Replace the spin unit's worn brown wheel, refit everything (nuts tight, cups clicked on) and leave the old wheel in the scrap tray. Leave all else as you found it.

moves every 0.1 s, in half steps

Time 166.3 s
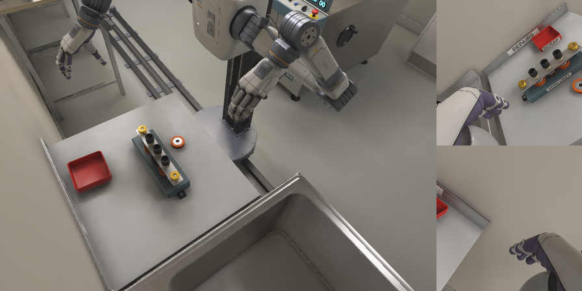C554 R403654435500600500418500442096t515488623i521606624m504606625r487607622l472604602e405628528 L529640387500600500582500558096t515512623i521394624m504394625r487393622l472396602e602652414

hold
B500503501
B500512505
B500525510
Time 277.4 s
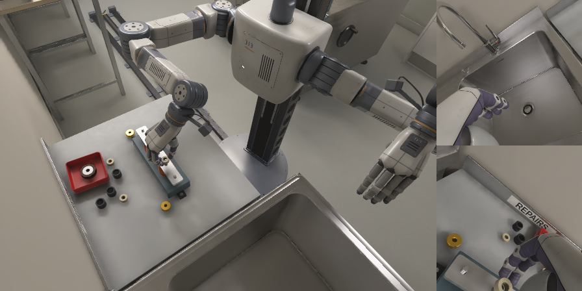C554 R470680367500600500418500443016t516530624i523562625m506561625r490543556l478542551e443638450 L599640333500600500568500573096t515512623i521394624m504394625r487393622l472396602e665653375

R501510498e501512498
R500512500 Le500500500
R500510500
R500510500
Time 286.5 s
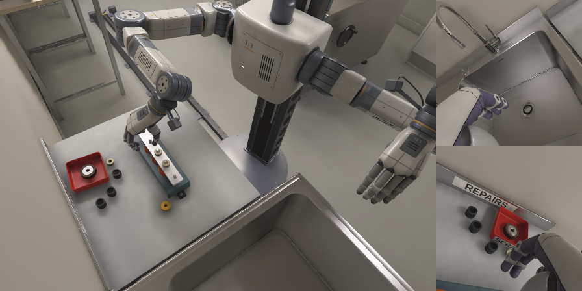C554 R454676378500600500403500477036t515521624i524572625m507573625r490540566l478539558e439632457 L599640333500600500568500573096t515512623i521394624m504394625r487393622l472396602e665653374

R470504499500536500500e513470487
R469508500500538500500e514474486
R470508502500536500500e514476486
R470510502500536500500l501500500e515478484
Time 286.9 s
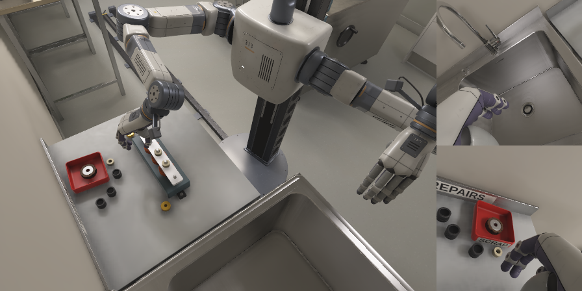C554 R448678378500600500400500504036t515521624i524572625m507573625r490540566l478539559e442627454 L599640333500600500568500573096t515512623i521394624m504394625r487393622l472396602e665653374

R472510500500536500500e517478483
R470512502500536500500e517482483
R470512502500536500500e518484481
R469514500500536500500e519486479
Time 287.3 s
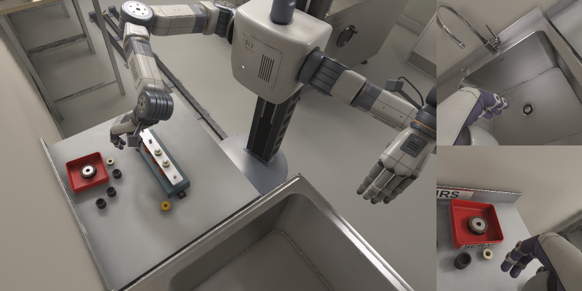C554 R442680378500600500405500530036t515521624i524572625m507573625r490540566l479539559e446623451 L599640333500600500568500573096t515512623i521394624m504394625r487393622l472396602e665653375

R470510499500536500500
R470512502500536500500
R470514502500536500500
R470514502502536501500
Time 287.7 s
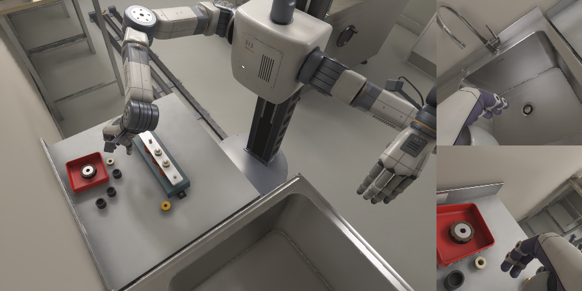C554 R435683378500600500416501554036t515521624i524572625m507573625r490540566l479539559e448624447 L599640333500600500568500573096t515512623i521394624m504394625r487393622l472396602e665653375

R470514502502536501500
R470516502500536500500
R469518500500536500500
R470522502500536500500
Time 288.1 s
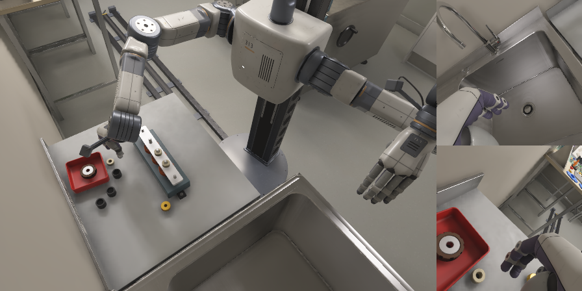C554 R429686378500600500433500574036t515521624i524572625m507573625r490540566l479539559e452629442 L599640333500600500568500573096t515512623i521394624m504394625r487393622l472396602e665653375

R470524499500536500500
R469530500500536500500
R472536500500534500500
R479540501499526502500
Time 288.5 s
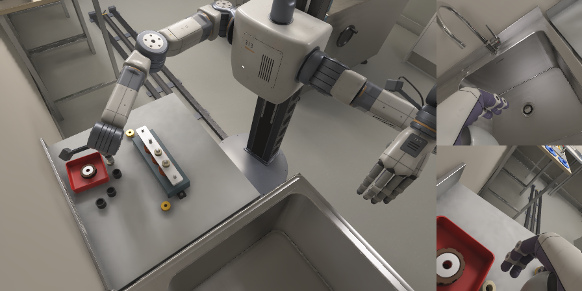C554 R423693378501600500454500589036t515521624i524572625m507573625r490540566l479539559e457637435 L599640333500600500568500573096t515512623i521394624m504394625r487393622l472396602e665653375

R489538501500516503500
R494526501
R498510499500502500500
hold
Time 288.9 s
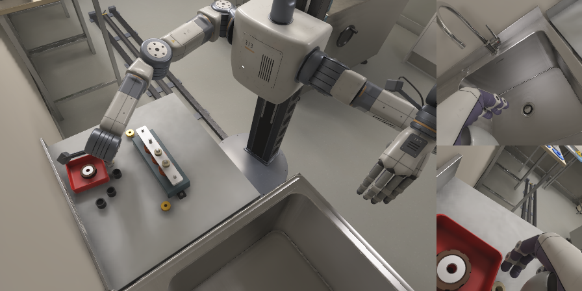C554 R422698378500600500458500591036t515521624i524572625m507573625r490540566l479539559e460641432 L599640333500600500568500573096t515512623i521394624m504394625r487393622l472396602e665653375

R500498500
hold
hold
R503514497t500505500i499496500m500495500
R504528495
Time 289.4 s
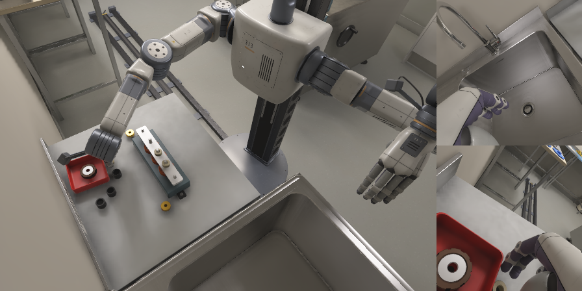C554 R422699378500600500458500591032t515523624i524570625m507570625r490540566l479539559e460642432 L599640333500600500568500573096t515512623i521394624m504394625r487393622l472396602e665653375

R504524495m500495500
Rt500504500i500496500m500495500
Rm500495500
Rt500504500i500497500m500495500
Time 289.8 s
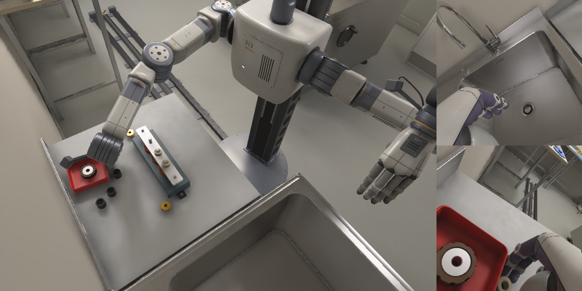C554 R422701377500600500458500591022t515528624i523566625m507564625r490540566l479539559e461644431 L599640333500600500568500573096t515512623i521394624m504394625r487393622l472396602e665653375

Rt500504500i500497500m500495500
Rt500504500i500497500m500495500
Rt500499500i500496500m499500500
Rt500503499i500501500m500498499
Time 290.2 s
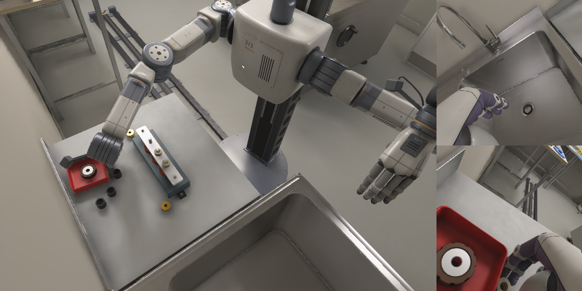C554 R422701378500600500458500591019t515528625i524563625m506561626r490540566l479539559e461644431 L599640333500600500568500573096t515512623i521394624m504394625r487393622l472396602e665653375

Rt500509498i500499499m500496498r500500498l500500499
R500500500t501514496i499496498m500493497r500500497l500500497
R500488500
R503474500500498500500i499494499r500500497l501500497
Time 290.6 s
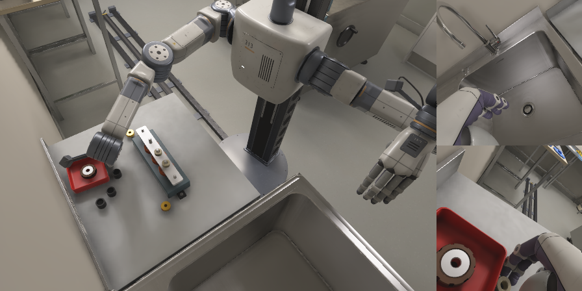C554 R422699377500600500458500591016t516531624i523564625m507561625r490540563l479539557e461643431 L599640333500600500568500573096t515512623i521394624m504394625r487393622l472396602e665653375

R509458502500486500500m499493497r500500497
R518450507500474500500r500500497l501501498
R524452509500466500500r500500497l500500498
R527462509500462500500t501512496l500500498
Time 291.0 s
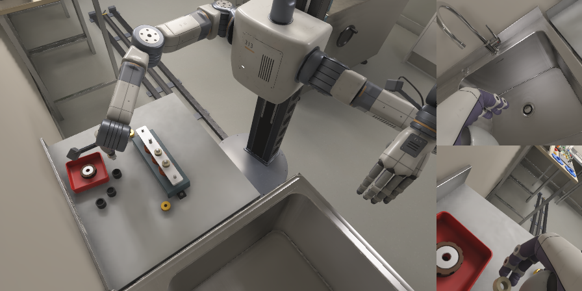C554 R426690379500600500441500581016t516531624i523564625m506561625r490540560l479540554e454634438 L599640333500600500568500573096t515512623i521394624m504394625r487393622l472396602e665653375

R525472507500462500500t501513496i499494498r500501497l500500498
R525478507500462500500l500501498
R526480506501462498500t500510497
R525480507501462498500t500508498i500496499m500495498r499501498l500501499
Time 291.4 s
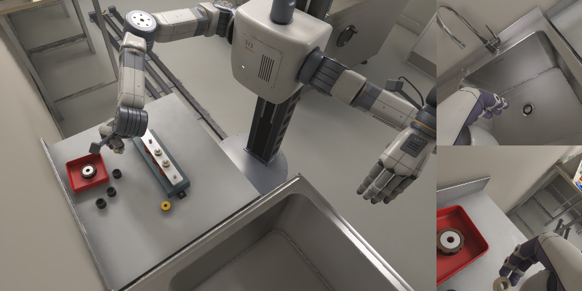C554 R432685380500600500421500562016t516531624i523564625m506560625r491541557l479541552e449627445 L599640333500600500568500573096t515512623i521394624m504394625r487393622l472396602e665653375

R525480507498462499500l500501499e488458531
R525482507498462499500r499501499e492454529
R527484509501462498500r500502499
R527486509501462498500
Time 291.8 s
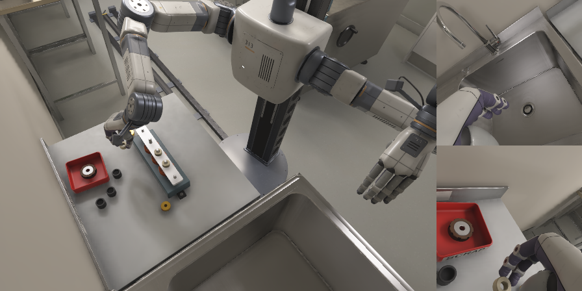C554 R437682382500600500407500537016t516531624i524564625m506560625r490543556l478542551e446619452 L599640333500600500568500573096t515512623i521394624m504394625r487393622l472396602e665653375

R525486507500462500500
R523486506500462500500
R526486506500462500500
R527486509500462500500
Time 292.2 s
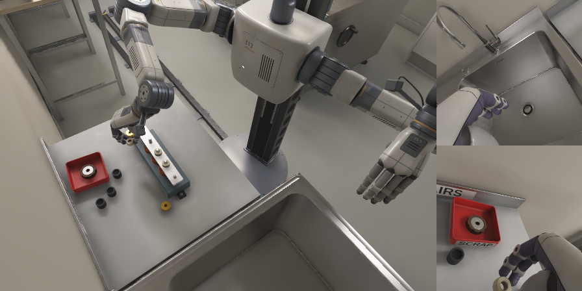C554 R442679383500600500401500510017t516531624i524564625m506560625r490543556l478542551e443616458 L599640333500600500568500573096t515512623i521394624m504394625r487393622l472396602e665653375

R527486509500462500500
R525488507500460500500
R525488507498462499500
R525490507498462499500
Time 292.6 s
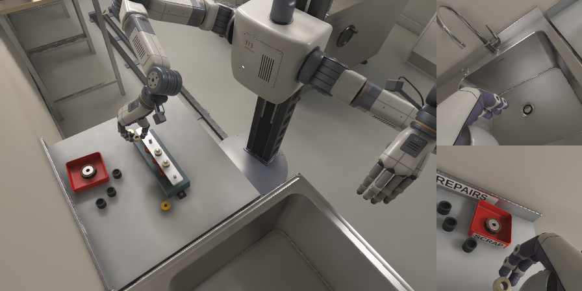C554 R448676385500600500402500482017t516531624i524564625m506560625r490543556l478542551e441614465 L599640333500600500568500573096t515512623i521394624m504394625r487393622l472396602e665653375

R525492507500462500500e486504530
R525494507500462500500e485508529
R525498507501462498500
R525502507500464500500
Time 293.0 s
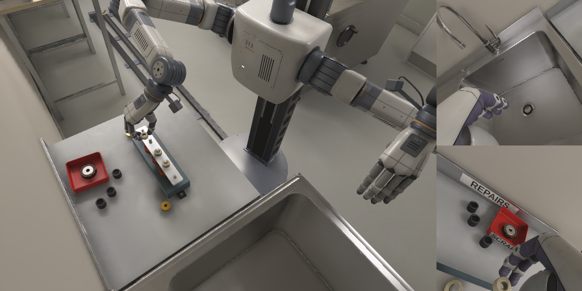C554 R452675386500600500409500458017t516531624i524564625m506560625r490543556l478542551e438614471 L599640333500600500568500573096t515512623i521394624m504394625r487393622l472396602e665652375

R521512506500470500500
R515520504500476500500
R507516503
hold
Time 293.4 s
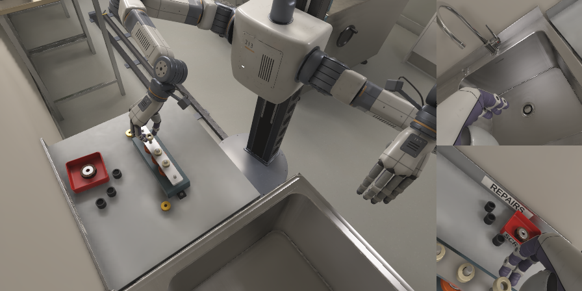C554 R456678388500600500418500443017t516531624i524564625m506560625r490543556l478542551e436616474 L599640333500600500568500573096t515512623i521394624m504394625r487393622l472396602e665652375

R500500500
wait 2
R500502500
R500506500
R500510500
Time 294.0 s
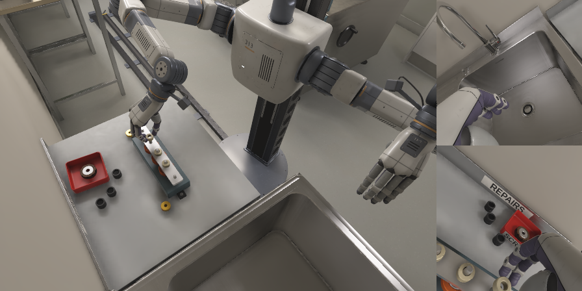C554 R456679388500600500417500444017t516531624i524564625m506560625r490543556l478542551e436617474 L599640333500600500568500573096t515512623i521394624m504394625r487393622l472396602e665652375

R500512500
R500514500
R500514500
R500512500
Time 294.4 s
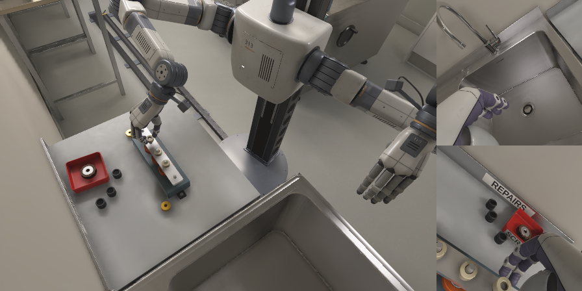C554 R456681388500600500417500444017t515531624i524564625m506560625r490543556l478542551e436618474 L599640333500600500568500573096t515512623i521394624m504394625r487393622l472396602e665652375

R500512500t500509498i499495499m500496499
R500512500
R500512500
R500510500
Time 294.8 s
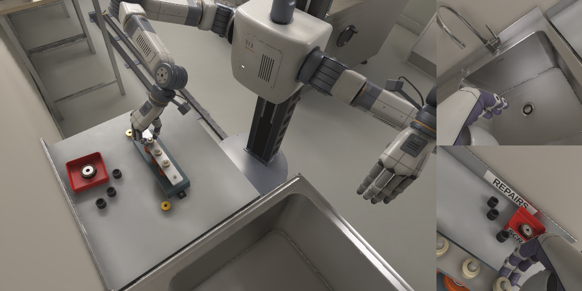C554 R456684388500600500417500444017t515530624i523563625m506561626r490543556l478542551e435619473 L599640333500600500568500573096t515512623i521394624m504394625r487393622l472396602e665652375

hold
hold
R500502500t500508498
Rt500504499i500498499m500498499
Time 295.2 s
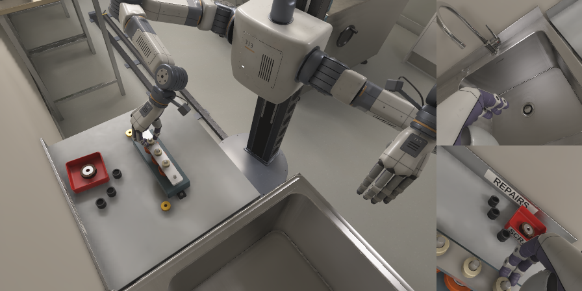C554 R456684388500600500417500444017t515530624i523563625m506561626r490543556l478542551e435619473 L599640333500600500568500573096t515512623i521394624m504394625r487393622l472396602e665652375

Rt500499500i500501500m500501500
R500500500t500497500i500503500m500503500
R500492500t500496500i500505500m500505500
R499480502t500488500i500512500m500515500r500499502l500499501
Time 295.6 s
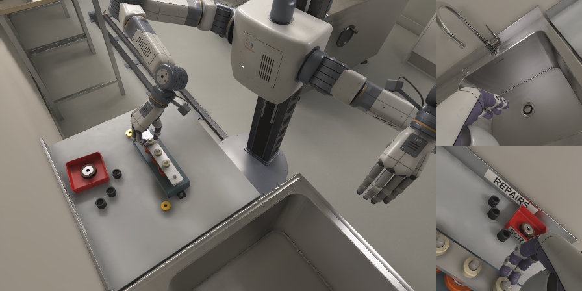C554 R456684388500600500418500443022t515527624i524566625m506564625r490543556l478542551e435619473 L599640333500600500568500573096t515512623i521394624m504394625r487393622l472396602e665652375

R486468511t500491500i500509500m500512500r500498506l501498505
R469466526r500499504l500499504
R447480547r500497504l500499503
R432498561r500498504l500500502
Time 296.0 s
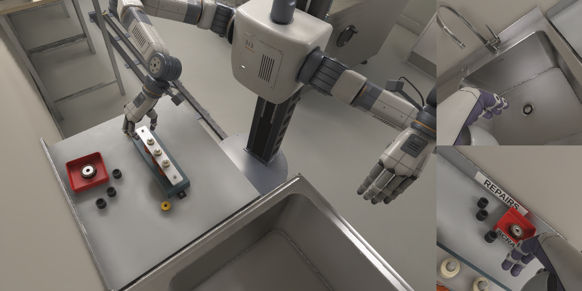C554 R450678393500600500418500443042t515519624i524575625m506575626r490541561l478540555e433618482 L599640333500600500568500573096t515512623i521394624m504394625r487393622l472396602e665652375

R426518566
R431536560l500500502e486526581
R447560547r500500502e489532558
R465574531l500500502e491536534
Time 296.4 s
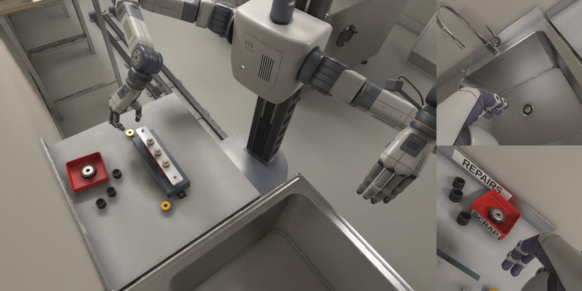C554 R436685405500600500418500443042t515518624i524575625m506576626r490540564l478540557e430623498 L599640333500600500568500573096t515512623i521394624m504394625r487393622l472396602e665653375

R482568516
R492548507r500501501l501500501
R499526502l501499501
R500510500
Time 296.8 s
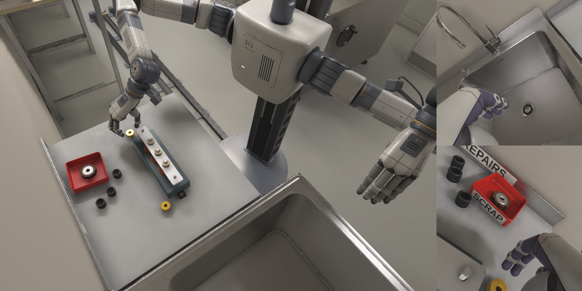C554 R433696407500600500418500443042t515518624i524575625m506576626r490540566l479539559e429629499 L599640333500600500568500573096t515512623i521394624m504394625r487393622l472396602e665653375

hold
hold
R500508500t500505500i500496500m500495500
R500518500
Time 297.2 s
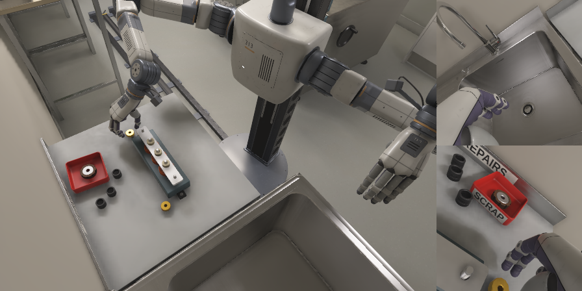C554 R433697407500600500417500444037t515521624i524573625m506573626r490540566l479539559e429629499 L599640333500600500568500573096t515512623i521394624m504394625r487393622l472396602e665653375

R500524500i500496500m500495500
R500520500t500504500i500496500m500494500
R500512500t500504500i500496500m500495500
Rt500504500i500496500m500494500
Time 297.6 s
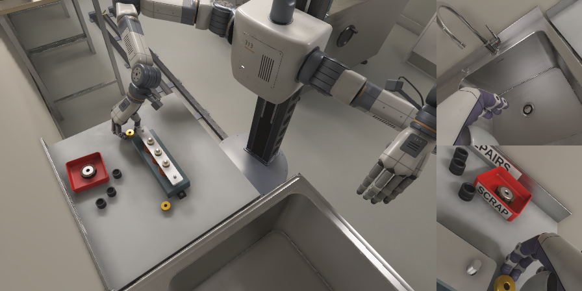C554 R433701407500600500418500443027t515525624i524568625m506567626r490540566l479539559e429631498 L599640333500600500568500573096t515512623i521394624m504394625r487393622l472396602e665653375

Rt500504500i500496500m500494500
R500500500t500499500i500496500m500499499
Ri500496500m500500499
Ri500496500
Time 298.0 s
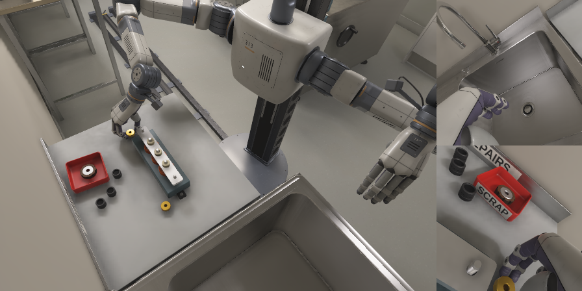C554 R433701407500600500417500443025t515524625i524564625m506565625r490540566l479539559e429631498 L599640333500600500568500573096t515512623i521394624m504394625r487393622l472396602e665653375

R500490500i500495500
R500478500t501507498i500499499m500498499r500500499
R500456500t501512498i499498499m500496499r500500497l500500498
R502438501500498500500i499498499m500496499l501500497
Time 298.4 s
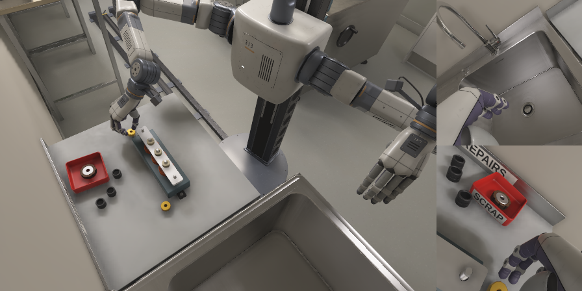C554 R433695407500600500418500443015t516532623i523561625m506562624r490540564l479539558e429629499 L599640333500600500568500573096t515512623i521394624m504394625r487393622l472396602e665653375

R508424496500492500500t500507499m500497499r500500497
R519424489500486500500t499498502i501498501m500498501r500500502l500500502e509462505
R523446485500484500500t499499502i501498501m500498501
R516478490t499500501i501497500m500497501
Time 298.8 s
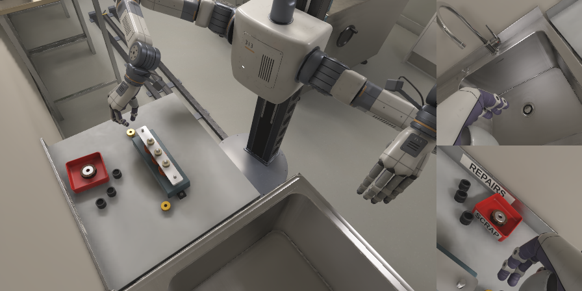C554 R437682405500600500423500436011t515533624i524558625m506560625r490540565l479539559e430622501 L599640333500600500568500573096t515512623i521394624m504394625r487393622l472396602e665653375

Rt500504500i500495500m500496500
Rt500505500i500495500m500496500
R500500500i500495500m500495500
Rt500504500i500496500m500496500
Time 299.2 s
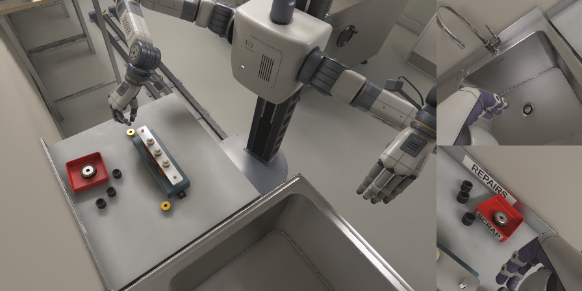C554 R437681405500600500423500436000t515538624i524553625m506554625r490540566l479539560e430622500 L599640333500600500568500573096t515512623i521394624m504394625r487393622l472396602e665653375

R500504500t500491500i500509500m500509500
R495518503500502500500t500479500i501520500m500522500
R491534508500506500500i501521500
R487554513500510500500t500488500i499515500
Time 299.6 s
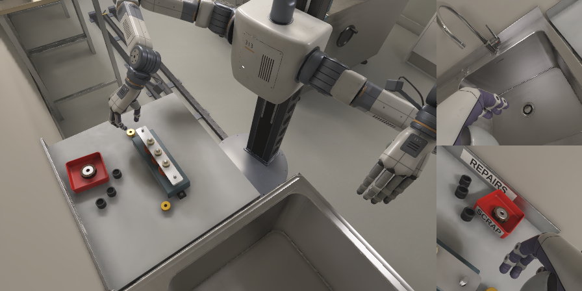C554 R436686406500600500421500438037t515520625i525571626m506574625r490540566l479539560e430624500 L599640333500600500568500573096t515512623i521394624m504394625r487393622l472396602e665653375

R487562513500510500500
R488554511500510500500i499502500
R492536507
R497516503
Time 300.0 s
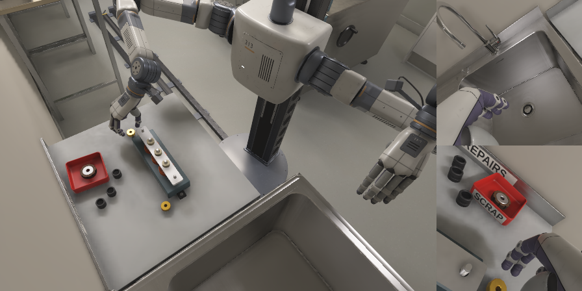C554 R434696408500600500418500443042t515518625i524575626m506575625r490540566l479539560e429629500 L599640333500600500568500573096t515512623i521394624m504394625r487393622l472396602e665653375

hold
hold
hold
R500510500t500506500i500494500m500495500
R498520499
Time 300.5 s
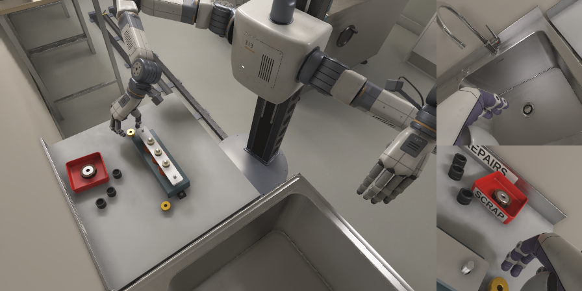C554 R434697408500600500418500443040t515519625i524574626m506575625r490540566l479539560e429629500 L599640333500600500568500573096t515512623i521394624m504394625r487393622l472396602e665653375

R498524499t500506500i500494500m500495500
R500522500t500505500i500494500m500495500
Rt500505500i500494500m500495500
R500504500t500505500i500494500m500495500
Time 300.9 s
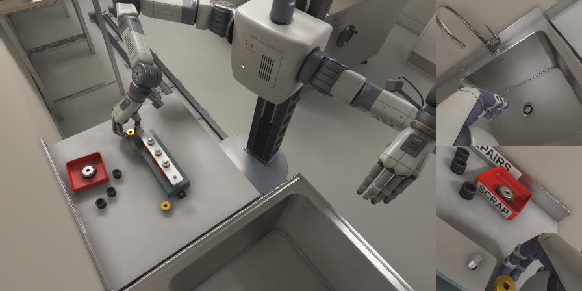C554 R434701408500600500418500443025t515526625i524566626m506567625r490540566l479539560e428631499 L599640333500600500568500573096t515512623i521394624m504394625r487393622l472396602e665653375

Rt500500499i500499500m500495500
Rt500502499i500497499m500499500
Rt501510497i499494498m500497498r500500499l500500499
R500498500t501518495i499492497m500495497r500500497l501500497
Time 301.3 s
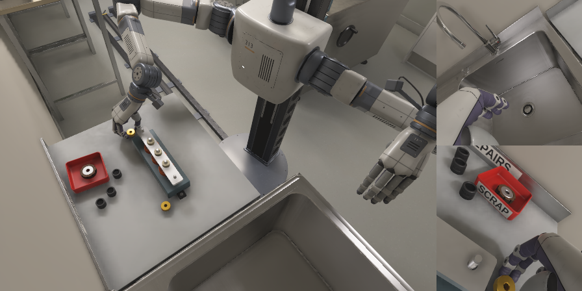C554 R434701408500600500418500443023t515527624i524564625m506565625r490540565l479539559e428631499 L599640333500600500568500573096t515512623i521394624m504394625r487393622l472396602e665653375

R500490500t502520494i499491497m500493497
R500476500t502519495r500500497l501501497
R500456500i498490497m500492497r500500497l501500497e505474507
R501438498l500500498
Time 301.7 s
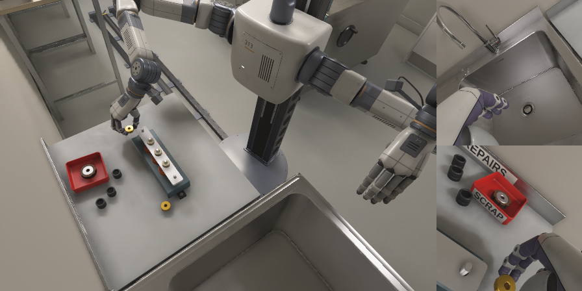C554 R434696408500600500418500443021t515528624i524564625m506565625r490540562l479539555e429629500 L599640333500600500568500573096t515512623i521394624m504394625r487393622l472396602e665653375

R509426495500494500500r500500497l500500498
R519422489500488500500t502520494m499491497r500500497l500500498
R531438481500480500500i498489497l500501498
R541460471500472500500r499501498l500501498
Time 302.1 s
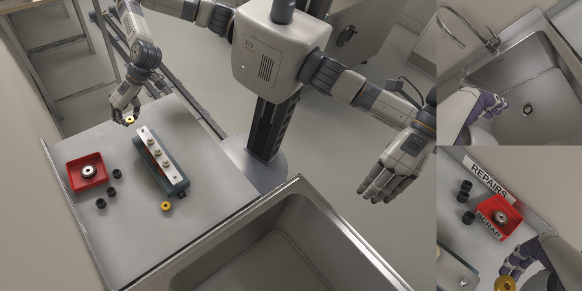C554 R438681405500600500425500434021t515528624i524564625m506565625r491540558l479540553e430623501 L599640333500600500568500573096t515512623i521394624m504394625r487393622l472396602e665653374

R546480468500468500500
R545490470500468500500
R536502478500474500500r500501499l500501499
R525510485501482498500
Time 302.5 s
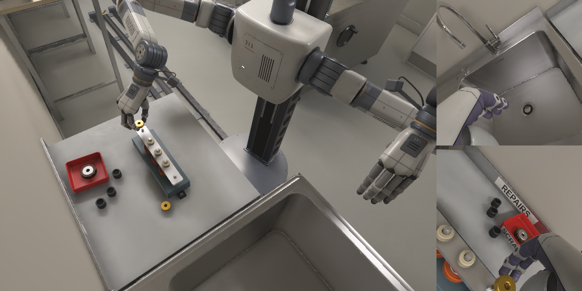C554 R447679400499600500440500420021t515528624i524564626m506565625r490541557l478541551e431621497 L599640333500600500568500573096t515512623i521394624m504394625r487393622l472396602e665653374

R512508492501490498500
R504502495498496499500r500501499l500501500
R500500500
hold
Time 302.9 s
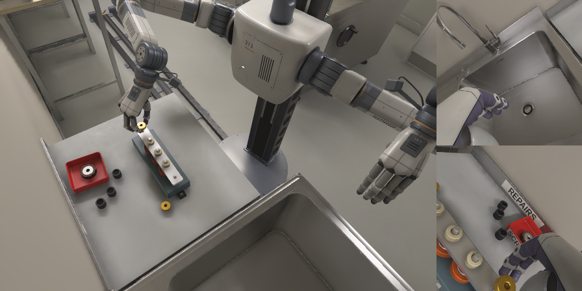C554 R448680399500600500442500418021t515528624i524564626m506565625r490542556l478542551e430622496 L599640333500600500568500573096t515512623i521394624m504394625r487393622l472396602e665653374

hold
R500502500
R501504498
R503508500
R503510500
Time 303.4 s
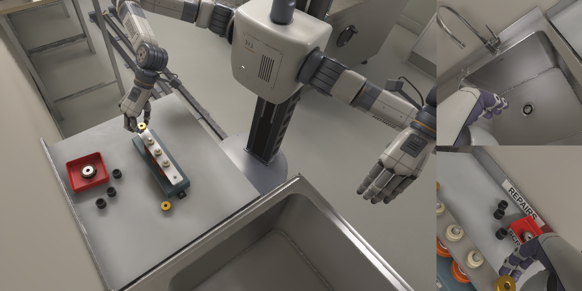C554 R448681399500600500442500418021t515528624i524564626m506565625r490542556l478542551e430623496 L599640333500600500568500573096t515512623i521394624m504394625r487393622l472396602e665653374

R500510500e502496494
R500510500
R500508500
hold
